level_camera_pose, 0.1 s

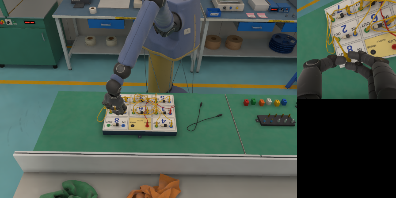R -187 1030 997, -9 95 30, 92 20 -33, 0, tips 0 -12 159, 15 12 161, -15 6 157. Base. Camera 1194, 1 68 73, 100 -2 0
R453758499491595530592520467000t500500500i500500500m500500500 B500500500

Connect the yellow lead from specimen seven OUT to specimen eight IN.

R459762505490588547593525472000t500514490i500481488m500502502
